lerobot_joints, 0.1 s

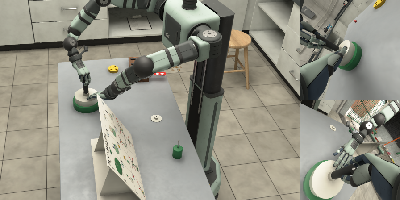R joints 106 13 -4 72 -47 -41 -86, 503 -180 146, 0 1 -100, -21 98 1, 16, tips 12 22 104, 21 52 106, 4 49 105, -8 36 48. L joints 86 3 44 88 6 17 -73, 444 -83 49, 3 -4 -100, -48 87 -5, 25, tips 47 -87 62, 23 -120 81, 4 -129 86, -15 -122 82. Torso joints 810. Base. Camera 941 1390 1292, -36 -70 -61, -90 43 4
{"right_j1.pos": 106.0, "right_j2.pos": 13.2, "right_j3.pos": -4.3, "right_j4.pos": 72.4, "right_j5.pos": -47.2, "right_j6.pos": -40.8, "right_j7.pos": -86.3, "right_grip.pos": 19, "right_thumb_x.pos": 11.7, "right_thumb_y.pos": 22.4, "right_thumb_z.pos": 104.1, "right_index_x.pos": 21.3, "right_index_y.pos": 52.5, "right_index_z.pos": 105.6, "right_middle_x.pos": 3.9, "right_middle_y.pos": 49.0, "right_middle_z.pos": 104.8, "right_ring_x.pos": -8.4, "right_ring_y.pos": 35.5, "right_ring_z.pos": 47.6, "left_j1.pos": 85.9, "left_j2.pos": 3.4, "left_j3.pos": 43.8, "left_j4.pos": 87.7, "left_j5.pos": 5.6, "left_j6.pos": 17.5, "left_j7.pos": -73.0, "left_grip.pos": 31, "left_thumb_x.pos": 47.1, "left_thumb_y.pos": -87.2, "left_thumb_z.pos": 62.3, "left_index_x.pos": 22.5, "left_index_y.pos": -120.4, "left_index_z.pos": 81.2, "left_middle_x.pos": 3.7, "left_middle_y.pos": -128.6, "left_middle_z.pos": 85.7, "left_ring_x.pos": -14.7, "left_ring_y.pos": -121.8, "left_ring_z.pos": 81.6, "t1.pos": 809.9, "forward.pos": 0.0, "left.pos": 0.0, "turn_left.pos": 0.0}

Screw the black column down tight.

{"right_j1.pos": 113.0, "right_j2.pos": 16.0, "right_j3.pos": -3.9, "right_j4.pos": 89.1, "right_j5.pos": -37.3, "right_j6.pos": -19.0, "right_j7.pos": -76.7, "right_grip.pos": 1, "right_thumb_x.pos": 15.7, "right_thumb_y.pos": 44.9, "right_thumb_z.pos": 96.6, "right_index_x.pos": 18.1, "right_index_y.pos": 38.4, "right_index_z.pos": 100.5, "right_middle_x.pos": 4.1, "right_middle_y.pos": 38.2, "right_middle_z.pos": 99.2, "right_ring_x.pos": -8.4, "right_ring_y.pos": 36.3, "right_ring_z.pos": 46.9, "left_j1.pos": 85.6, "left_j2.pos": 2.2, "left_j3.pos": 43.7, "left_j4.pos": 86.1, "left_j5.pos": 8.6, "left_j6.pos": 15.7, "left_j7.pos": -71.5, "left_grip.pos": 12, "left_thumb_x.pos": 47.0, "left_thumb_y.pos": -87.2, "left_thumb_z.pos": 62.3, "left_index_x.pos": 22.6, "left_index_y.pos": -120.2, "left_index_z.pos": 81.4, "left_middle_x.pos": 3.3, "left_middle_y.pos": -111.5, "left_middle_z.pos": 100.7, "left_ring_x.pos": -14.6, "left_ring_y.pos": -121.2, "left_ring_z.pos": 81.8, "t1.pos": 810.2, "forward.pos": -0.2, "left.pos": -0.1, "turn_left.pos": 0.0}
